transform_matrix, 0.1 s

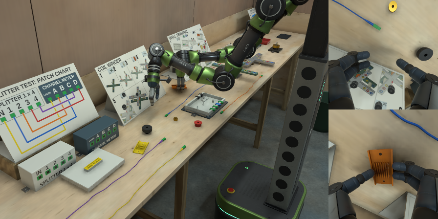R 563 115 17, 9 -12 -99, -62 77 -15, 35, tips 0 -26 129, 12 26 130, -12 26 130. L 489 479 91, -1 0 -100, -45 90 0, 54, tips 0 36 134, 12 -35 135, -12 -35 136. Base. Camera -313 1597 785, 49 -74 -47, -83 -56 2
right matrix: -0.777 -0.623 0.091 0.563 -0.630 0.768 -0.118 0.115 0.004 -0.148 -0.989 0.017; gripper: 0.035; thumb: 0.000 -0.026 0.129; index: 0.012 0.026 0.130; middle: -0.012 0.026 0.130
left matrix: -0.895 -0.445 -0.006 0.489 -0.445 0.895 -0.001 0.479 0.006 0.002 -1.000 0.091; gripper: 0.054; thumb: 0.000 0.036 0.134; index: 0.012 -0.035 0.135; middle: -0.012 -0.035 0.136
base: 0.000 0.000 0.000

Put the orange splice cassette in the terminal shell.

right matrix: -0.777 -0.623 0.090 0.563 -0.630 0.768 -0.118 0.115 0.004 -0.149 -0.989 0.039; gripper: 0.020; thumb: 0.000 -0.020 0.127; index: 0.012 0.022 0.129; middle: -0.012 0.022 0.130
